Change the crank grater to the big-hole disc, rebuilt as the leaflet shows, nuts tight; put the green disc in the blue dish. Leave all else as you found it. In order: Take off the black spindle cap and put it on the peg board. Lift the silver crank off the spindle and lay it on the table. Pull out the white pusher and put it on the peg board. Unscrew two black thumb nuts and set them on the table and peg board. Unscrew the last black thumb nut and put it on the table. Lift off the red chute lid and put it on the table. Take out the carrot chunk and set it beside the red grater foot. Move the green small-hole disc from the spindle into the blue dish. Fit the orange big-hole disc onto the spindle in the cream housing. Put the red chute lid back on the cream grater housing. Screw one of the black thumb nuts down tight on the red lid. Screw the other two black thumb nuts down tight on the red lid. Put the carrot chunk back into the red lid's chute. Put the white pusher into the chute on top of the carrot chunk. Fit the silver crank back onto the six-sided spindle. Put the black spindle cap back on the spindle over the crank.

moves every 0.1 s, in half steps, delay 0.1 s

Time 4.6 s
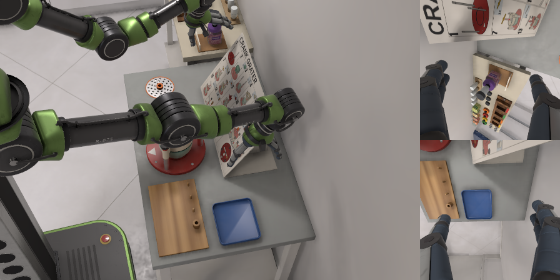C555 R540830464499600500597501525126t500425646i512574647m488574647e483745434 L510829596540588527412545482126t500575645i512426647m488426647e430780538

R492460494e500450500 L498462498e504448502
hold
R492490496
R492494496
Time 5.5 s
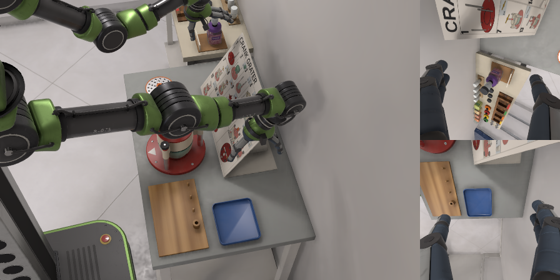C555 R540826464500600500597500525126t500425646i512574647m488574647e483739434 L510825596540588527412545482126t500575645i512426647m488426647e430774538

R529520488511460477500 L477478449502544496500
R529522480511446475500 L468472430504558496500
R521520475509436476500 L461470414506568498500
R512516473507430478500 L457470406508572500500
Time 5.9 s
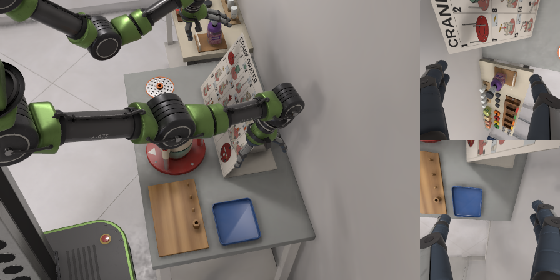C555 R546829463511599507588487546126t500425646i512574647m488574647e477753431 L507822588547587517412547505126t500575645i512426647m488426647e421782532

R500512470505428480500 L455470401508574502500
R490508469503428484500 L453474401510574505500
R478502467501428486500 L451476401510574507500
R470496466499428488500 L451478401512572509500
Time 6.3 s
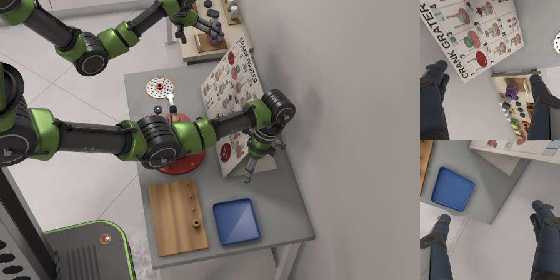C555 R546831459516597516561477576126t500425646i512574647m488574647e468767427 L499817572550587501421545543126t500575645i512426647m488426647e412789524

R458492464497428490500 L451480405513572511500
R448488461497428490500 L451484407513572513500
R438484457494426492500 L451486411515572513500
R428480454492426496500 L451486415515570515500
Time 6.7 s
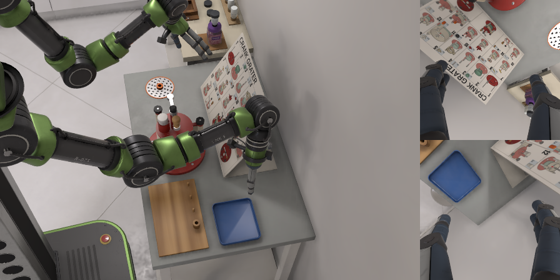C555 R541830454515597521529476593126t500425646i512574647m488574647e459776423 L492815558543590490440537571126t500575645i512426647m488426647e406793518

R423474450488426497500 L452488419517570515500
R417470447486428497500 L454490423517570517500
R411466445486428499500 L456492429519570517500
R407464443484428499500 L457492436521568517500
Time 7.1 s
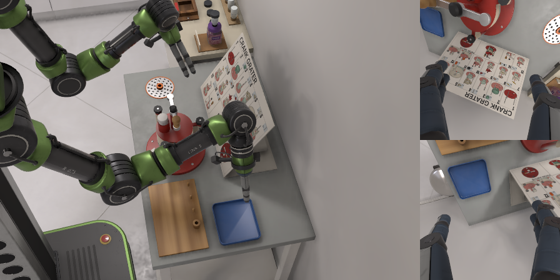C555 R527826445508598520483481597126t500425646i512574647m488574647e441789415 L484813543528595483475524594126t500575645i512426647m488426647e398796512

R403460439482428501500 L459494442523568517500
R403456437480428499500 L463494444523566517500
R401450434478428499500 L467494448525566519500
R405448435478432499500 L469494452525564519500
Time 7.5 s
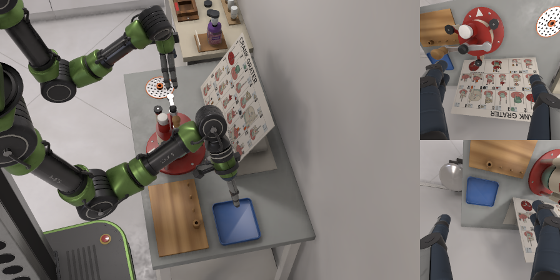C555 R512819435501599512445491583126t500425646i512574647m488574647e426795408 L477812533512599488512510599126t500575645i512426647m488426647e393797508

R419452443480442499500 L476494463523556517500
R438462455482454499500 L481496473517542513500
R461476472488472499500 L491498483510526507500
hold
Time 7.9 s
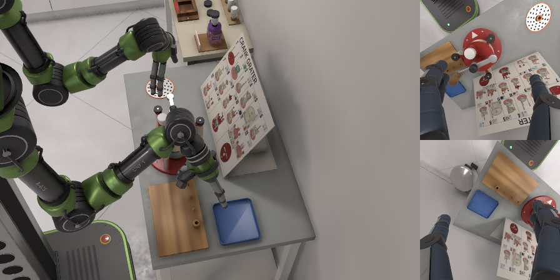C555 R500812426500600503423499563126t500425646i512574647m488574647e417797404 L473811528502600498538501592126t500575645i512426647m488426647e390797506

hold
hold
L498498500500500500500
hold
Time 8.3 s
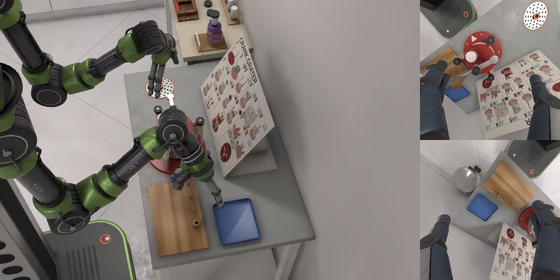C555 R498811425500600500419500559126t500425646i512574647m488574647e415798403 L473812527500600500543500590126t500575645i512426647m488426647e390797506

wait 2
R496498500 L496498498
R496498500
hold
L496498500
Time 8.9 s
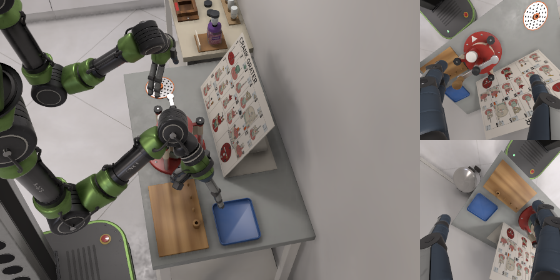C555 R498811425500600500419500559126t500425646i512574647m488574647e415798403 L472811527500600500543500590126t500575645i512426647m488426647e389797506

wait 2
B499503499
B497513497
B494528495
B491541492
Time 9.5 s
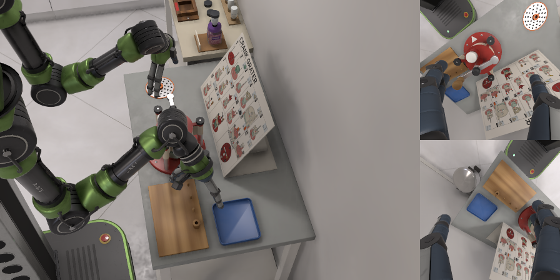C555 R497811425500600500419500559126t500425646i512574647m488574647e412798408 L472811528500600500544500590126t500575645i512426647m488426647e387798511

B488552490
B486558489
B486560488
B487557489
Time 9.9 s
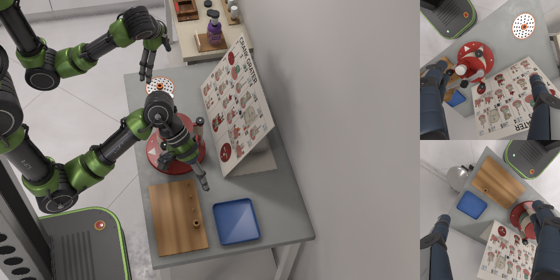C555 R487811441500600500421500561126t500425646i512574647m488574647e404798422 L464811544500600500546500589126t500575645i512426647m488426647e381798525

B489550490
B491540492
B494527494
B497513497
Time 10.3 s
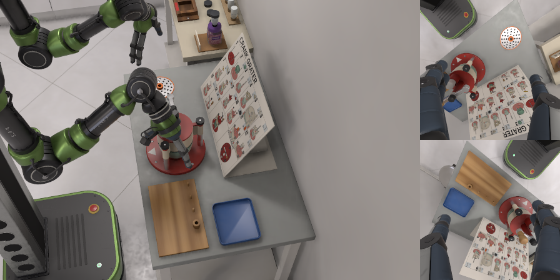C555 R476811458500600499423501564126t500425646i512574647m488574647e393798441 L457811561500600499549500587126t500575645i512426647m488426647e374797544

hold
hold
R498500494
R496498502500498500500
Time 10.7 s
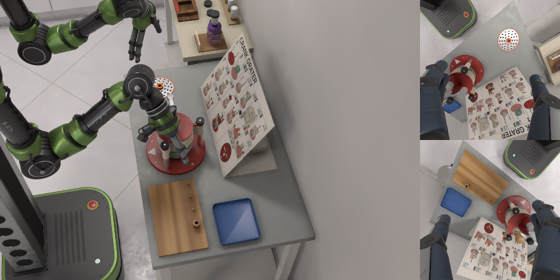C555 R475811459500600500423500564126t500425646i512574647m488574647e392798443 L457811563500600500549500587126t500575645i512426647m488426647e373797547

hold
hold
R496498502500500500500
hold
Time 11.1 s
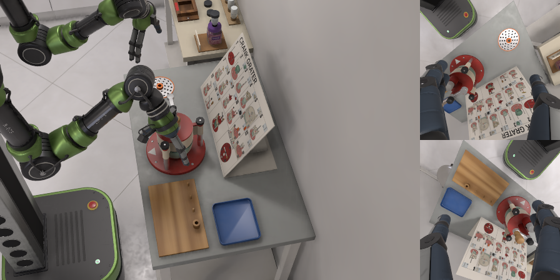C555 R475811459500600500423500563126t500425646i512574647m488574647e391798443 L457811563500600500549500587126t500575645i512426647m488426647e372798547

hold
R499504512500494500500t500503500i500497500m500497500
R500506532500486500500t500512500i500489500m500489500
R503512562500476502500i500488500m500488500
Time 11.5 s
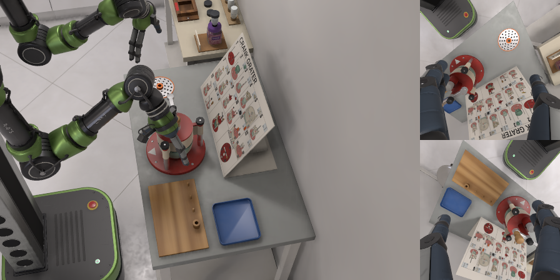C555 R475811459500600500422500563126t500426646i512573647m488573647e391798443 L457811563500600500549500587126t500575645i512426647m488426647e372798547

R503518584502468504500t500511499i500489499m500489499
R504522600502462504500t500510499i500490499m500490499
R506524608504458504500t500511500i500489500m500489500
R506526610504456504500t500512500i500488500m500488500
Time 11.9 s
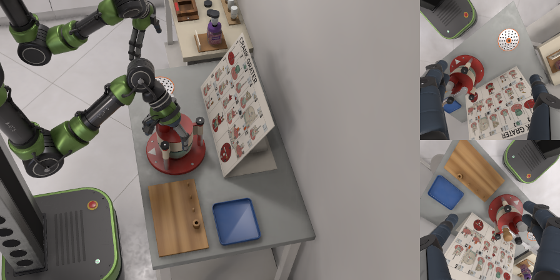C555 R476814471498600500413499550102t500440645i512558647m488558647e393797446 L457811563500600500549500587126t500575645i512426647m488426647e373798547

R508526613504456504500t500513500i500487500m500487500
R506526612504456504500t500512500i500488500m500488500
R506524612502456502500t500512500i500488500m500488500
R506524610504458502500t500512500i500488500m500488500
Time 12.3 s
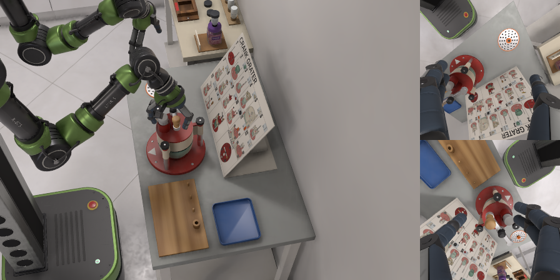C555 R478819492495600500403495524070t500456645i512543646m488543646e398796452 L457811563500600500549500587126t500575645i512426647m488426647e372798547

R506522605504460502500t500512500i500488500m500488500
R505520586504464504500t500512500i500488500m500488500
R502518566502470502500t500508498i500494499m500494499
R502522544502480502500t500502500i500498500m500498500
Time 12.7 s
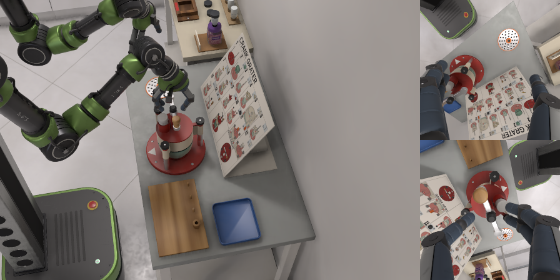C555 R479822507493600499400493504045t500468646i512531647m488531647e402794457 L457811563500600500549500587126t500575645i512426647m488426647e372798547

R501526526t500507498i500495499m500495499
R499520512t500516495i500487497m500487497
Rt500502500i500498500m500498500
R498502500t500495502i500502501m500502501
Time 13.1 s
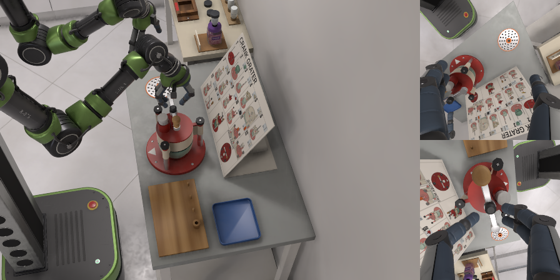C555 R479827514492600499400492495023t500481642i512521645m488521645e403793459 L457811563500600500549500587126t500575645i512426647m488426647e372798547

hold
hold
hold
R498512502
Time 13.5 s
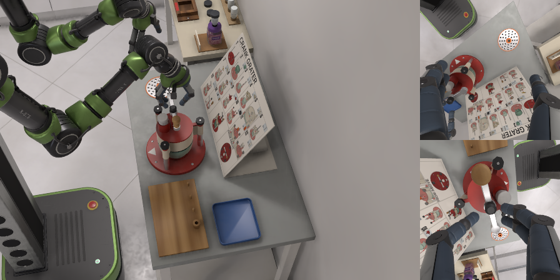C555 R479827514492600500400492495035t500473645i512525646m488525646e403793459 L457811563500600500549500587126t500575645i512426647m488426647e372798547

R498526504
R496538504
R496538502t500504500i500496500m500496500
R498528500t500512500i500488500m500488500
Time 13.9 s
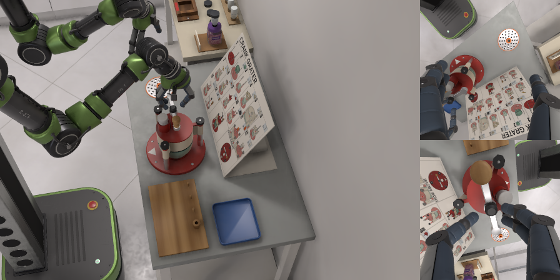C555 R479830514492600500400492495036t500473645i512526646m488526646e402793459 L457811563500600500549500587126t500575645i512426647m488426647e372798547

R498518498t500512500
Rt500512500i500488500m500488500
Rt500507497i500494498m500495498
Rt500515492i500488494m500490495
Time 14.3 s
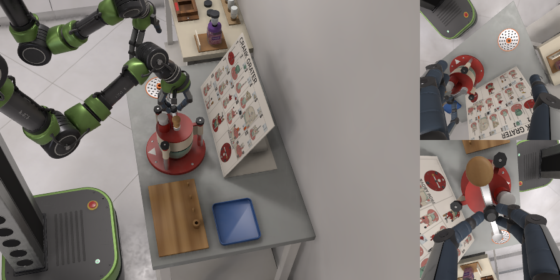C555 R479834514492600500400492495016t500483646i512517647m488515647e402794458 L457811563500600500549500587126t500575645i512426647m488426647e372798547

Rt500522487i500481491m500484492
Rt500519491i500483493m500487494
Rt500519491i500481492m500485494
hold
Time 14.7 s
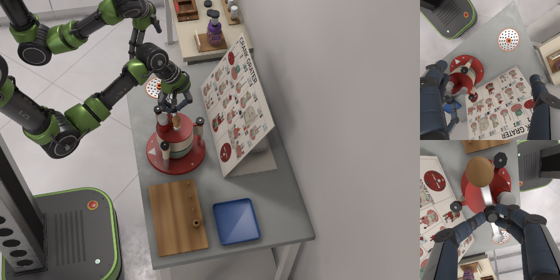C555 R479835514492600500400492495011t500487643i512516646m488514645e402794458 L457811563500600500549500587126t500575645i512426647m488426647e372798547

hold
R498494498
Rt500518492
hold
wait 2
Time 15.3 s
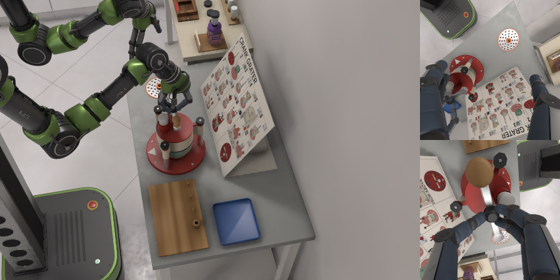C555 R479834514492600500400492495011t500486644i512516646m488513645e402794458 L457811563500600500549500587126t500575645i512426647m488426647e372798547

hold
R498484500
R498474500
R498464500t500520490i500480491m500484493
R496468498t500519491i500481492m500485494
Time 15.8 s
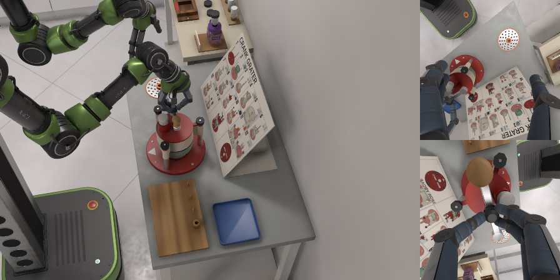C555 R479833514493600500400493495011t500486644i512516646m488513645e402794458 L457811563500600500549500587126t500575645i512426647m488426647e372798547

R496478498500500500500
hold
hold
hold
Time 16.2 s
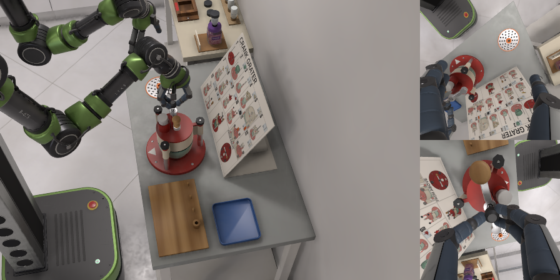C555 R479828514493600500400493495011t500486644i512515646m488513645e402793459 L457811563500600500549500587126t500575645i512426647m488426647e372798547

hold
hold
R498500498
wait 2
R498484496t500513495i500486495m500490496 L505502484500508500500t500491500i500509500m500509500
R499466490t500509497i500489496m500493497 L512506467500516500500t500488500i500512500m500512500
R498452472t500506498i500491497m500495498 L523514443500528502500t500489500i500511500m500511500
R495450448500502500500t500505499i500493498m500497499 L530518426498536502500t500489499i500511499m500511499
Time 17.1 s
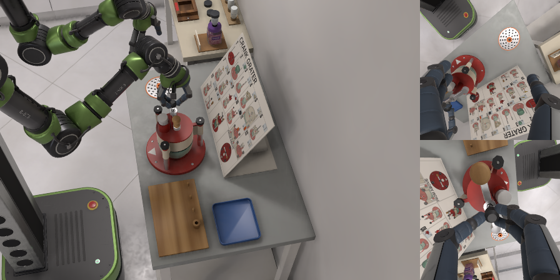C555 R479827514493600500400493495012t500485644i512515646m488513645e403793459 L458812561500600500552500585117t500568646i512434647m488434647e373797547

R493470415500506500500t500504499i500494498m500498499 L537520414498542502500t500489500i500511500m500511500
R490490389500508500500t500504499i500495498 L539520410498544502500t500489500i500511500m500511500
R489508373500508500500t500504499m500499500 L539520408498546502500t500488500i500512500m500512500
R487518367500508500500t500503499 L537522408498546502500t500488500i500512500m500512500
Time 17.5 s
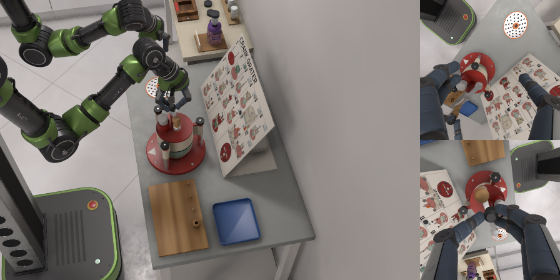C555 R478821503493600500400493498014t500484645i512515646m488513645e400795454 L463815549498600499569502572091t500555646i512447647m488447647e375797545

R487522367498508500500i500496499m500500501 L539522408498546500500t500489500i500512500m500512500
R487524367498508500500t500503499 L539522410498546500500t500488500i500512500m500512500
R487530369498508500500 L539522412498546502500t500488500i500512500m500512500
R489540373500510500500i500496499m500499499 L537522414496546502500t500488500i500512500m500512500
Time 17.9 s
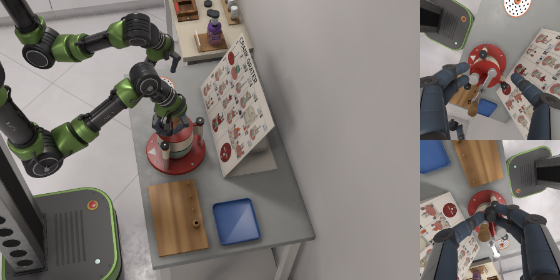C555 R477824481493600501400493502015t500484645i512516646m488514646e391798444 L470819533497600500586503551064t500541646i512460647m488460647e379796543

R489556379500510500500 L532520422496544502500t500497500i500502500m500502500
R490570389498510500500 L528518431496540500500t500494499i500505499m500505499
R489586403 L523524445498532500500t500498500i500501500m500501500
R490600419498504498500 L518530457498522500500t500495499i500504499m500504499
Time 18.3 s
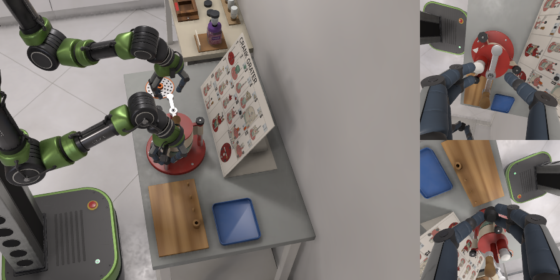C555 R475833460492600501401492507015t500484645i512516646m488514646e382798439 L476823520495600499596505528047t500532646i512468647m488468647e384795540

R491614437 L512538471t500499500i500502500m500502500
R495622454t500504499 L505538482t500497500i500502500m500502500
R496628472 L500528492t500501500i500499500m500499500
R497630484 Li500500501m500500501
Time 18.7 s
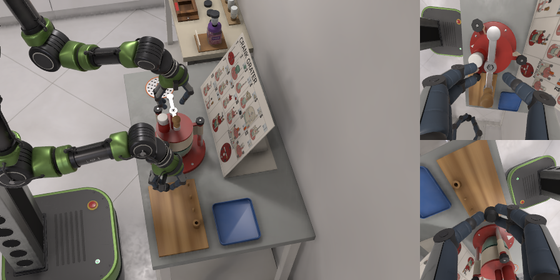C555 R474853448493600501401493509014t500484645i512516646m488514646e375798438 L479829514495600499598505519039t500528645i512472646m488472646e385794538

R496632494i500495498m500498500 Lt500501500
R496632498 L498500502i500501500m500501500
R498620500
R498604502
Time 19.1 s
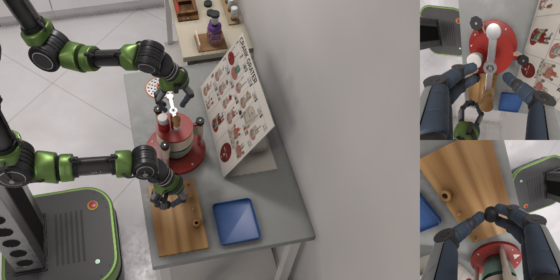C555 R474873446493600501401493509014t500484645i512516646m488514646e377798438 L479830514495600499598505519041t500529645i512471647m488471647e385794538

R498578502
R498552502
R496528502
Rt500503499i500497499m500499499
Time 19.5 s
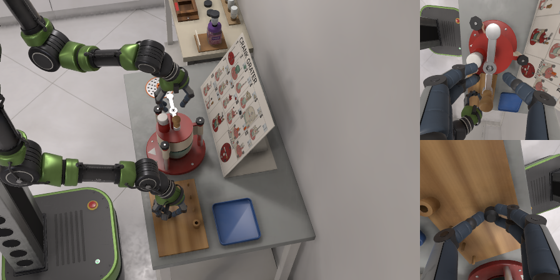C555 R474888447493600501401493509014t500484645i512516646m488514646e381798439 L479830514495600499598505519039t500529645i512472646m488472646e385794538

R496504500t500501500i500499500m500499500
Rt500499500i500501500m500501500
Rt500497500i500502500m500502500
Rt500498501i500500499m500501500
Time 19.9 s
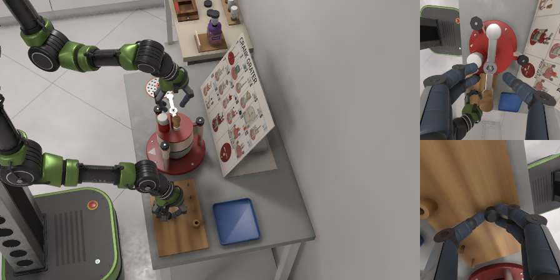C555 R474889447494600501401494509015t500484645i512517646m488515646e381798439 L479830514495600499598505519039t500529645i512472646m488472646e385794538

R498502500t500497501i500501500m500501500
R498498500t500491501i500506500m500507500
R496484500t500486501i500510500m500512500
R498470500t500484501i500510500
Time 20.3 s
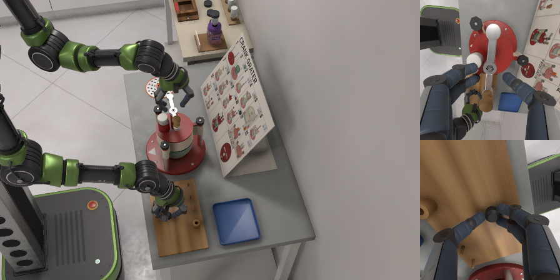C555 R474889447494600501401494509018t500484644i512520646m488517646e381798439 L479830514495600499598505519039t500529645i512472646m488472646e385794538

R498460500t500491501i500504500m500506500
R498458502t500499500m500501500
R496470502t500503500i500498500
R498482502
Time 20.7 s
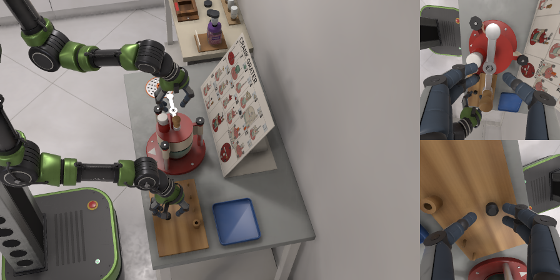C555 R474884447493600501401493509040t500470646i512527646m488527646e379798439 L479830514495600499598505519039t500529645i512472646m488472646e385794538

hold
hold
hold
hold
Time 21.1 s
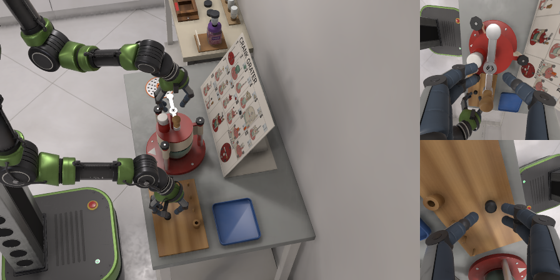C555 R474882447493600501401493509037t500473645i512526646m488526646e378798439 L479830514495600499598505519039t500529645i512472646m488472646e385794538

hold
hold
R498498502 L498500502
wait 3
L498512502
L498524504
L498534504
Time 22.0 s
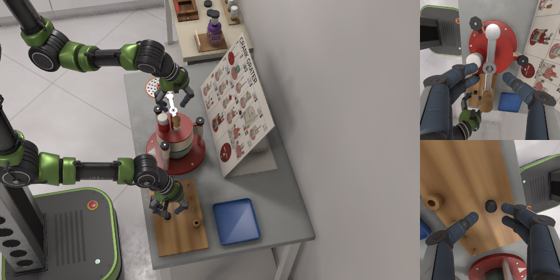C555 R474882447493600501401493509036t500473645i512526646m488526646e378798439 L479831514495600499598505519039t500529645i512472646m488472646e385795539

L498536502t500496500i500504500m500504500
L498528502t500489500i500512500m500512500
Lt500489500
L498506500t500495500i500504500m500504500
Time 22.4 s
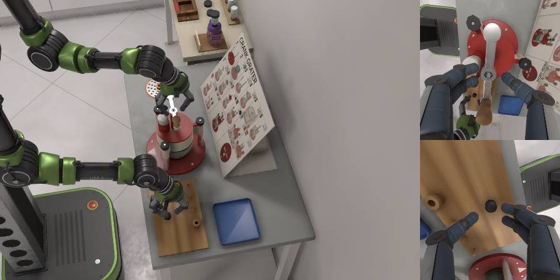C555 R474882447493600501401493509036t500473645i512526646m488526646e378798439 L479836514495600499598505519032t500525645i512476646m488476646e384795539

Lt500496499i500503499m500503499
L498500500t500493497i500505498m500505498
Lt500489496i500508497m500509497
Lt500490496i500508497
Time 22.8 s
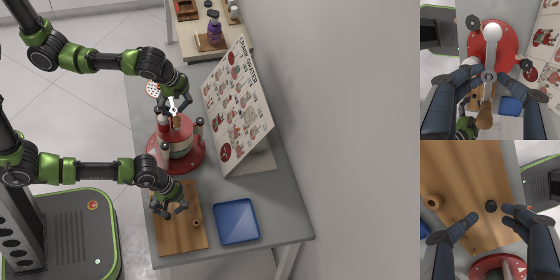C555 R474882447493600501401493509036t500473645i512526646m488526646e378798439 L479837514495600499598505519019t500519645i512482646m488482646e384795539

Lt500489496i500509497m500510497
R498488500t500493500i500507500m500507500 L498490502
R498470502 L498474502t500489496i500509497
R498442506 L498456502i500509497m500510497
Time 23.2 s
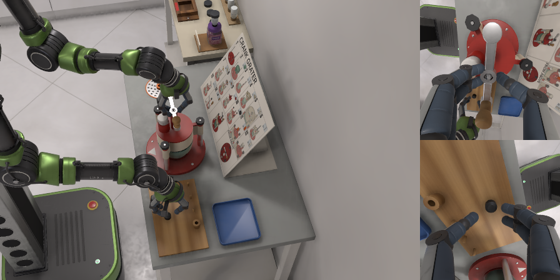C555 R474881447493600501401493509038t500472645i512527646m488527646e378798439 L479837514495600499598505519017t500517644i512483646m488483646e384795539

R493412514 L496442502t500488496
R491394526500504500500 L489438511i500510497
R484390539500510500500 L478440527500498500500
R481396561500520500500 L463462550500494500500
